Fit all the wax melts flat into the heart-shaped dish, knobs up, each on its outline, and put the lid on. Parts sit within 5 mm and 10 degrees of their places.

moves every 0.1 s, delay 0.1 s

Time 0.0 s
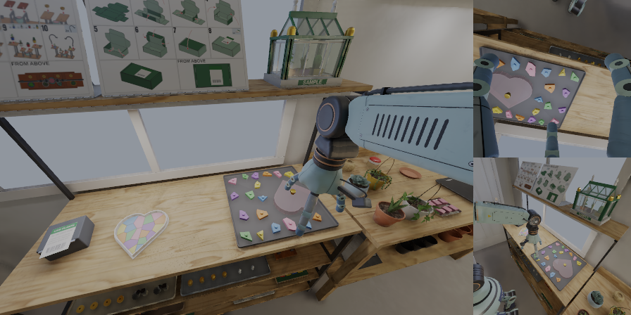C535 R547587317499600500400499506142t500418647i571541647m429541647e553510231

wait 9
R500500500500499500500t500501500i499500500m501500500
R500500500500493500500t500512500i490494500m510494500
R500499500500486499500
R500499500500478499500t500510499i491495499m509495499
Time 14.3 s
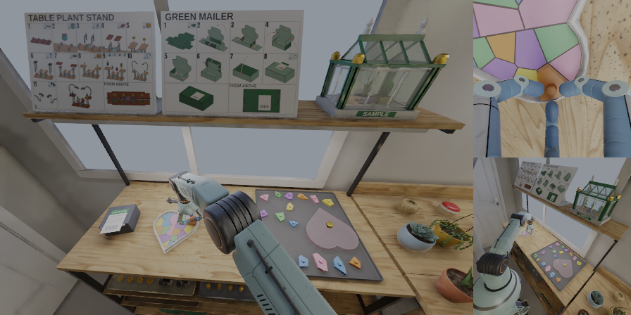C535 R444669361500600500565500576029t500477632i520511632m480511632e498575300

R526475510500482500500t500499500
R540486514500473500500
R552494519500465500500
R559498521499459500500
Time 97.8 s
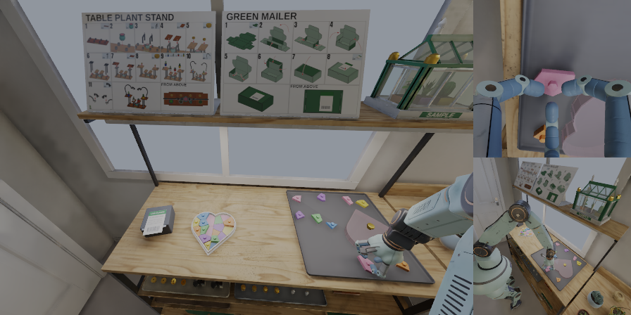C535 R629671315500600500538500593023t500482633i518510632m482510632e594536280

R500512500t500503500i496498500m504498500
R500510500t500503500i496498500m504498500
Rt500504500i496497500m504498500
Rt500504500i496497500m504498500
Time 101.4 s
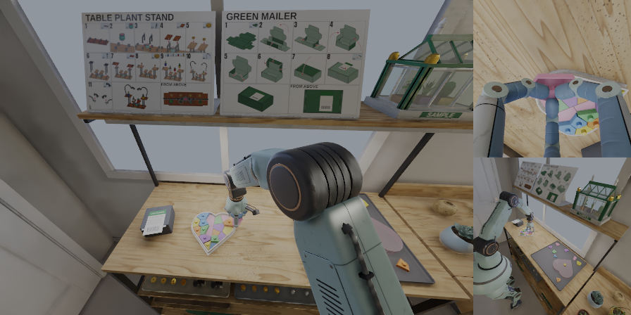C535 R491658355501600500418501442008t500487632i511506631m490506631e522544295

R442509519500469501500
R454516515500475501500
R468520510501482501500
R483517506501490501500
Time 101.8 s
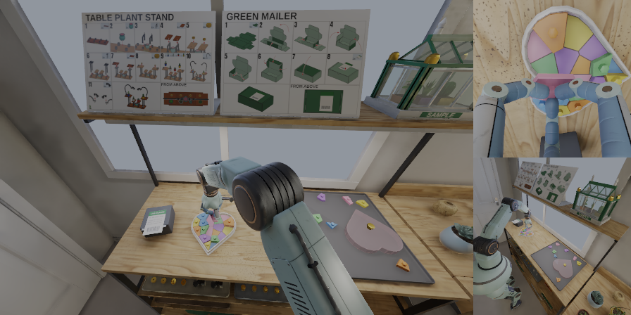C535 R469664362501600499449500414008t500487632i511506631m490506631e510559300

R493509503
R499504501
R500501500500500501500t500506496i495495496m506494496
hold
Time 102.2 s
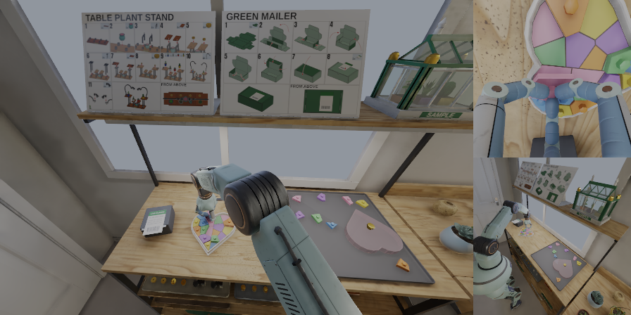C535 R465667363500600500454500411008t500487632i511506631m490506631e509562301

hold
hold
R501502500500502500500
R501505500500503500500
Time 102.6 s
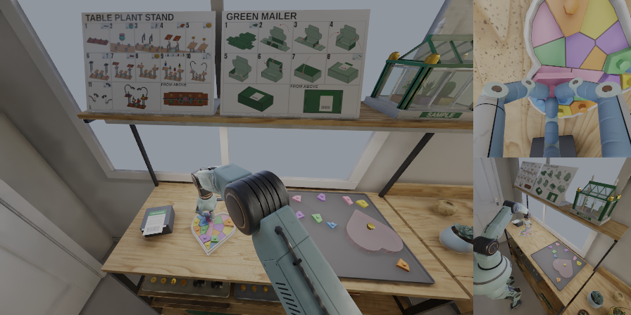C535 R465667363500600500454500411008t500487632i511506631m490505632e509562301

R500506499500504500500t500504497i497497498m503497497
R500505499500504500500
R500505499
R501506500
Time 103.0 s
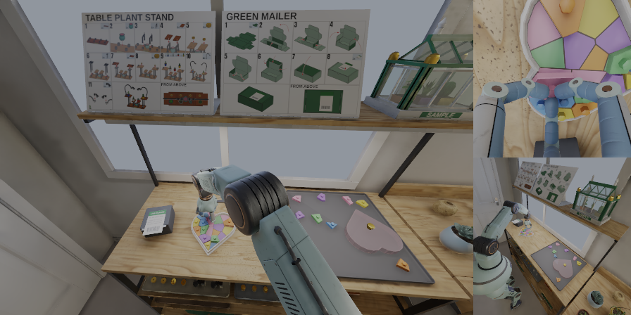C535 R465670363500600500449500414008t500487632i511506632m489505632e509563301

R500506500
R500505500
R500506500
R500506500t500504497i496496497m505496496
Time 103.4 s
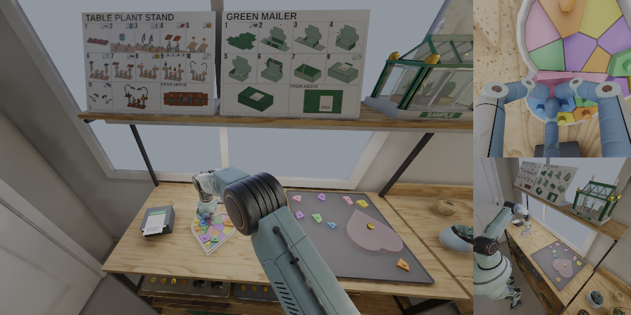C535 R465672363500600500449500414008t500488632i511506632m489505632e508564302

R500504501i495496497
R500500500t500505496i494496496m506496495
hold
hold
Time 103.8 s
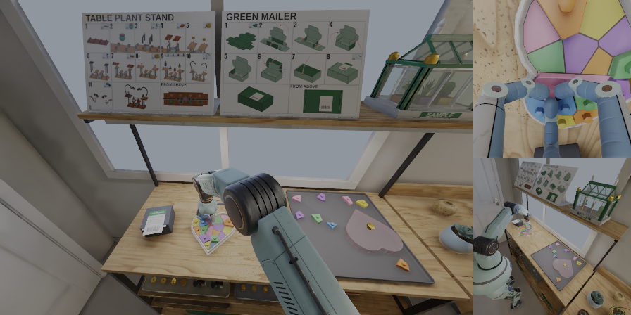C535 R466673363500600500449500414008t500487631i511505632m489505631e508564302

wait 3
Rt500503498i496498498m504498497
R500499501t500501499i499499499m501499499
Rt500498500i501501500m499501500
R500499500t500496500i503502500m497502500
R500495500t500493500i506504500m493504500
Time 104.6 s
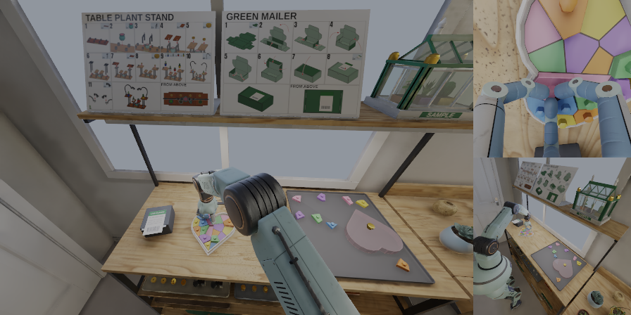C535 R466673363500600500449500414009t500487631i512506631m489505631e509564302

R501489500t500491501i508505501m491506501
R506480501500501499500t500493501i507505501
R513474503
R527478507500502500500m498502500
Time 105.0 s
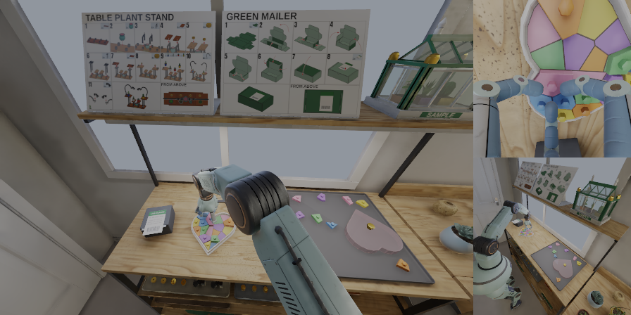C535 R467666363500600500449500414029t500477632i520511632m480510632e511559300

R541488511500504500500
R553496514500505500500m500501500
R562498517500505500500
R565499517500505500500
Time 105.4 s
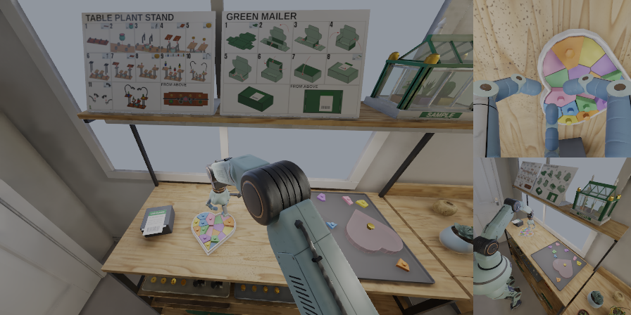C535 R486661369500600500444500417031t500476632i521512633m479512632e523553302

R567500518500506499500
R566500518500506499500
R565500518500506500500
R567500518500506500500
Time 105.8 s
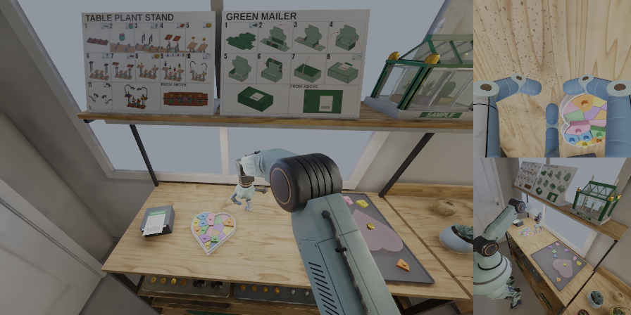C535 R515661377500600500437500422031t500476632i521512633m479512632e537552306

R565500517500506499500
R565500517500506499500
R565500518500506499500
R565501517500506499500
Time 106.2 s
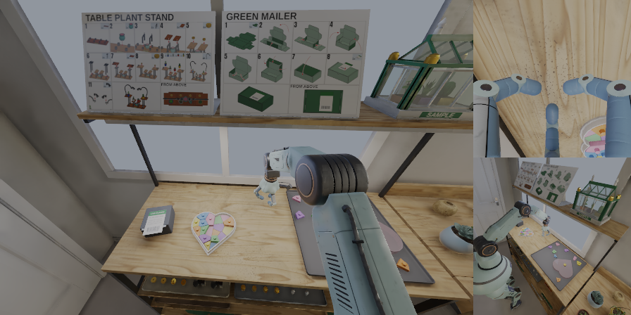C535 R544661385500600500430500429031t500476632i521512633m479512632e551556310

R566501518500506500500
R562502517500505500500
R557505515501505499500
R545511512501504499500
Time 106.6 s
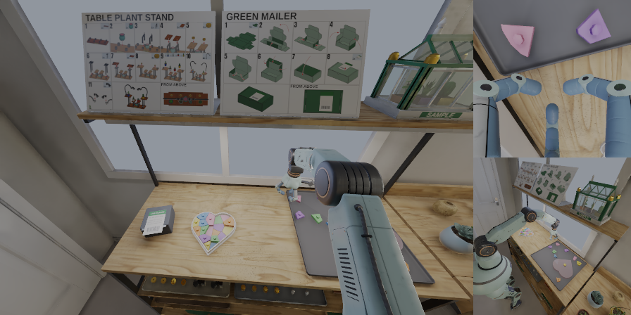C535 R572662393500600500424499435031t500476632i521512633m479512632e565566314

R532515509500503499500
R518514505
R506509502
R501504501501500500500
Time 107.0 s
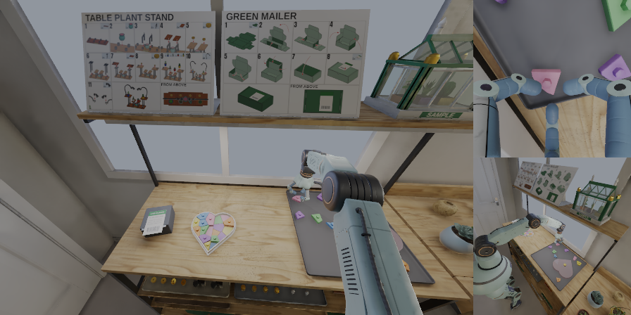C535 R584667396500600499422500438031t500476632i521512633m479512632e569574316

hold
hold
hold
R499503502t500505500i496498500m504498500
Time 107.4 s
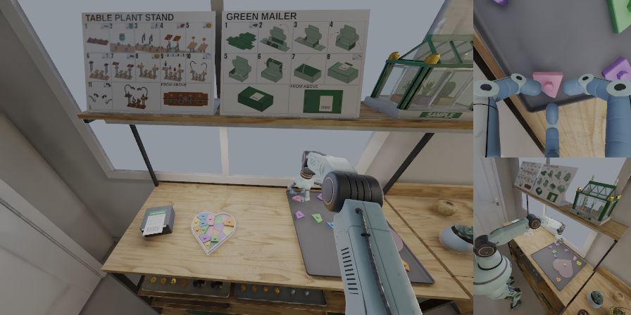C535 R585668396500600500422500438031t500476632i521512633m479512632e570574316

R499507505
R500511505500501500500i496498500m504498500
R500513503t500503500i496498500m504497500
R500512502t500503500i496498500m504497500
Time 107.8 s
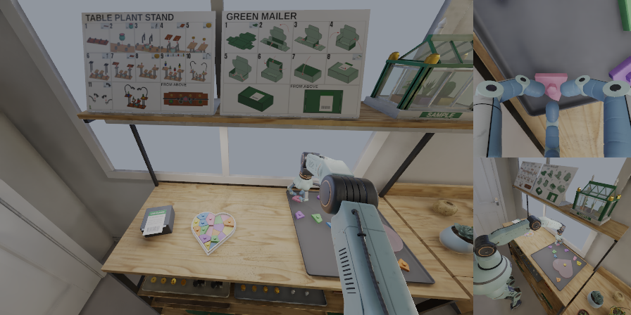C535 R584672398500600500421500438021t500482632i517510633m484510632e570578318

R500509501t500503500i496497500m504497500
R500505500t500504500i496497500m504498500
Rt500504500i496497500m504498500
Rt500504500i500501500m500501500
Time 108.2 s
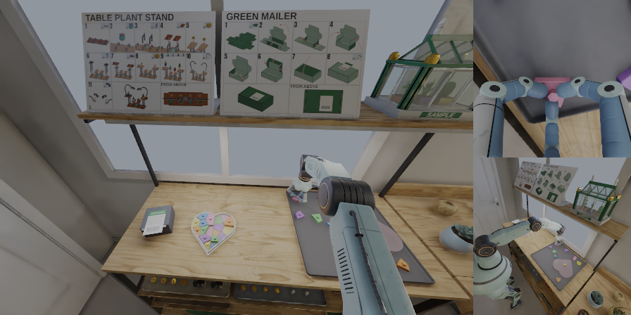C535 R584675398500600500421500438012t500486632i513507633m487507633e570580318

Rt500504500i500501500m500501500
Rt500499500i499500499m501500499
Rt500501498i495497497m505497497
Rt500503497i491495495m509495495
Rt500506496i490495494m510495494
R500499500
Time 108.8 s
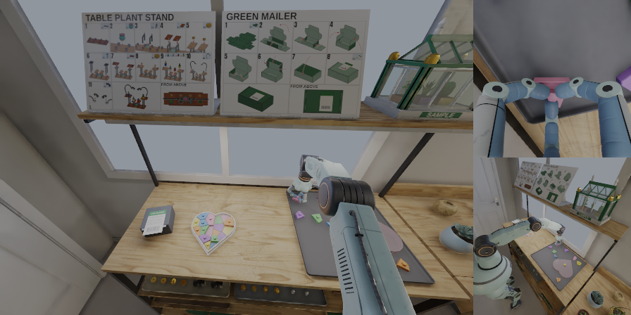C535 R584675398500600500421500438009t500488632i512506632m488506632e570580318

R500495500
R499489500
R495477499500501500500
R488467496500502500500
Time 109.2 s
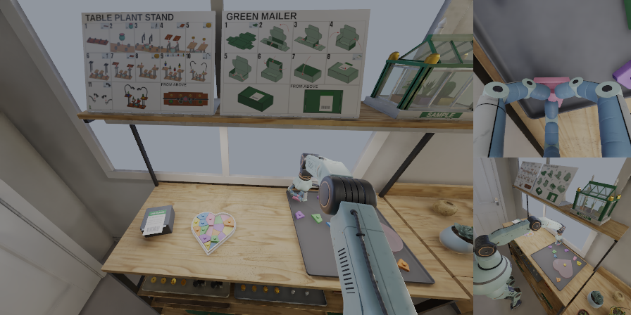C535 R584669398500600500421500439009t500489631i512506632m488506632e569576317

R474468492500504500500
R461476488500506500500
R449487485499508500500
R441496483499509500500
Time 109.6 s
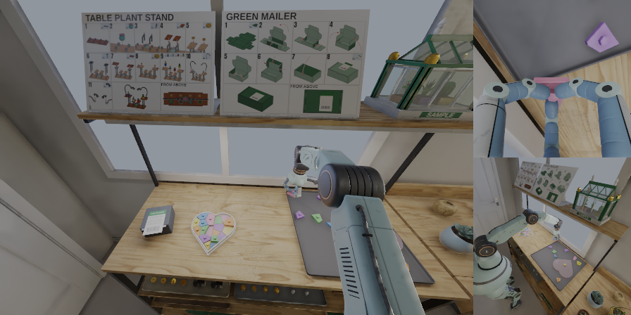C535 R568659393500600500416501446009t500489631i512506632m488506632e561562313

R437500481500510500500
R437500481500510500500
R438499481500510500500
R438500482500510501500
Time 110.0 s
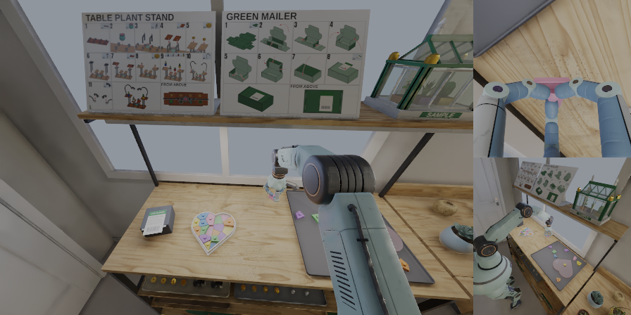C535 R540659384501600501409501459009t500489631i512506632m488506632e547553308

R436500481499510501500
R437500481499510501500
R437500481500511500500
R437501481500511500500
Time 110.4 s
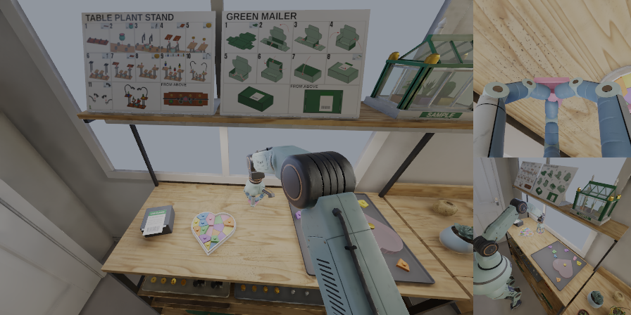C535 R512659376501600500403501474009t500489631i512506632m488506632e534551304

R440504482500509501500
R444509484500509501500
R456515488500507501500
R469519491500505501500
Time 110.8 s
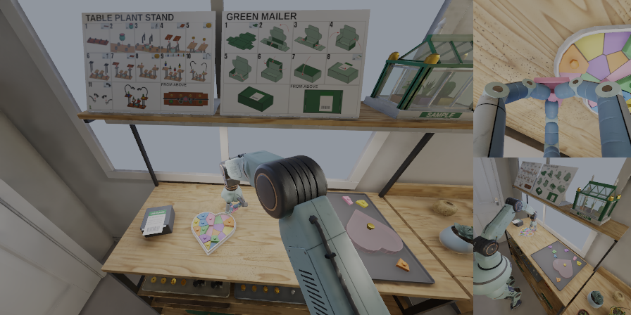C535 R489662368501600500401501487009t500489631i512506632m488506632e522553302

R483516495
R494509498500501500500
R499504500
R500501500
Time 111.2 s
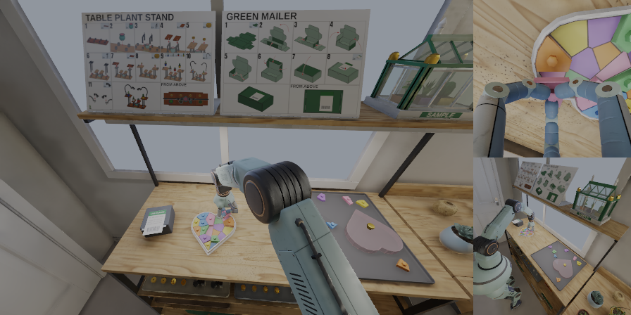C535 R484667367501600500401501490009t500489631i512506632m488506632e518557303

hold
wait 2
R500502500
R499505500
R499506500500501500500
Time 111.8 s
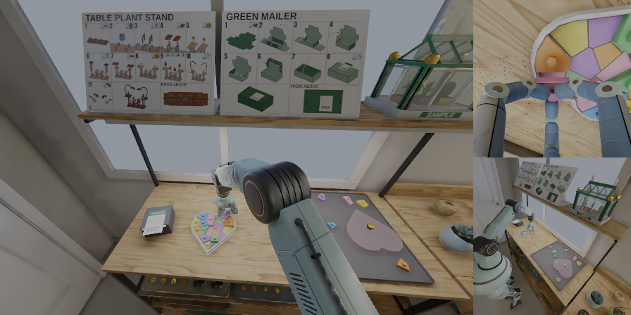C535 R484668367500600500401500490009t500489631i512506632m488506632e518557303

R499505500
R500505500
R500506500t500504498
R500506500
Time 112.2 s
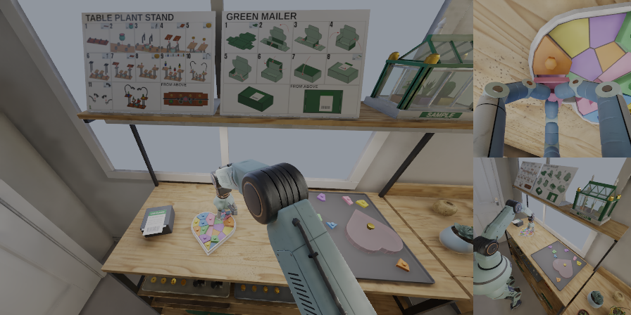C535 R484671367500600500400500491009t500489631i511506632m488506632e518559304

R500505500
R500505500
R500505500
R500505500
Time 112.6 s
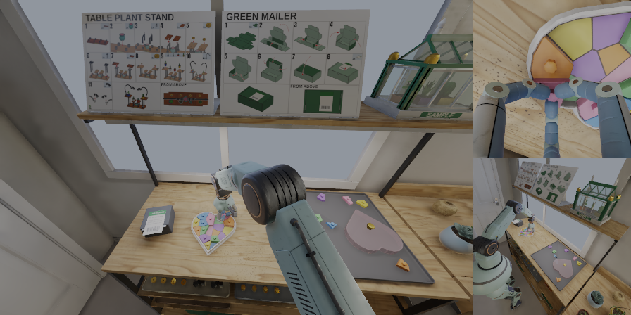C535 R484673367500600500400501491009t500488632i511506632m488506632e517560304

R500505500
hold
hold
hold
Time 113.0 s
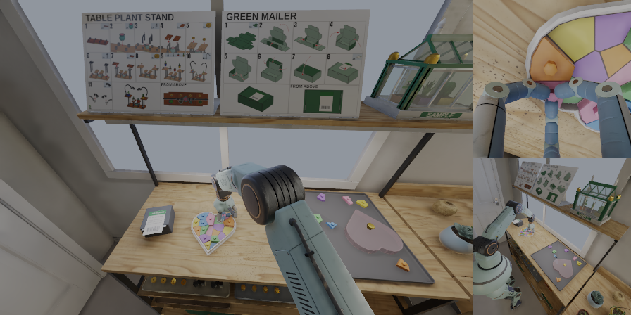C535 R484674367500600500400500491009t500488632i511506632m488506632e517561305

Rt500503498i493497495m507497495
Rt500501500i497499499m503499499
R500500500t500499500i501500500m499500500
R500499500t500497500i503502500m497502500
R500496500t500495500i504503500m496503500
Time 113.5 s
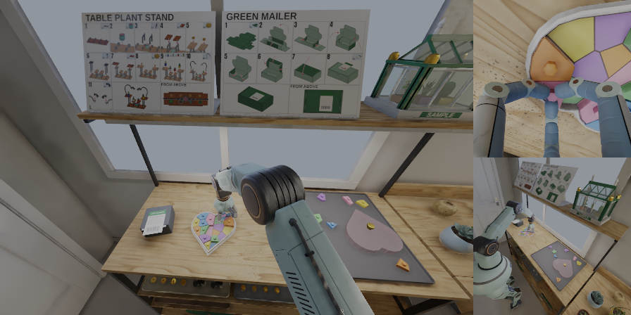C535 R484674367500600500400500491011t500487632i513506632m487506632e517560305

R501490500t500489500i509506500m491506500
R506478500500499500500i507505500m493505500
R514470500500498500500t500494500
R530474499500495500500
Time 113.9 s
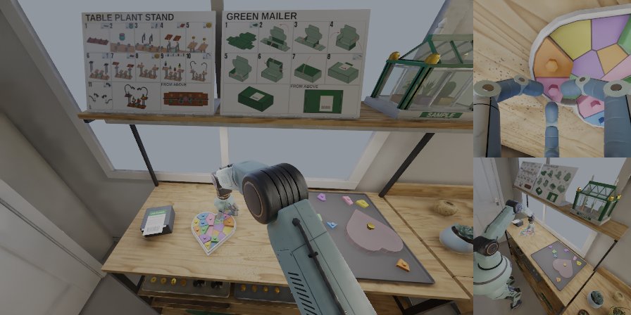C535 R486667367500600500401500490030t500477632i520511632m480511632e520555302

R545484499499492500500
R559493500499489500500
R568498501500488500500
R572500500500487500500
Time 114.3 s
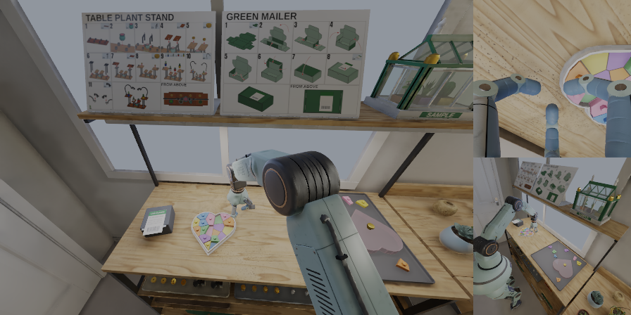C535 R507661367500600500403500476032t500476632i521512632m479512632e533546301

R573500500500487499500
R573500500500487499500
R572500499499487500500
R572499500499487500500
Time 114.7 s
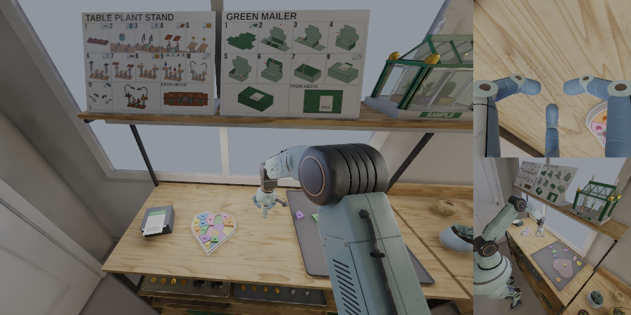C535 R539661367500600500409500458032t500476632i521512632m479512632e549543300

R574500500500487499500
R573500500500487499500
R573500500500486499500
R570502500500487499500
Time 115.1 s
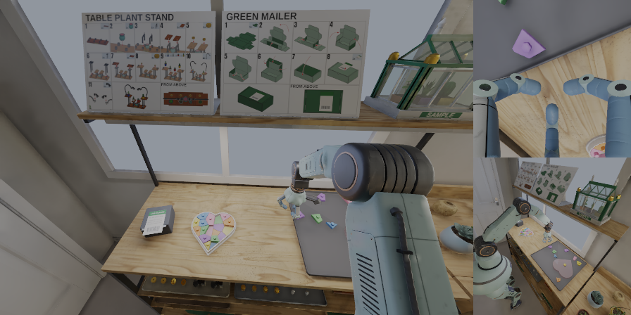C535 R571661368499600500419499441032t500476632i521512632m479512632e564544301

R565505499500488499500
R551511500500491499500
R535515500500494499500
R519513500500496499500
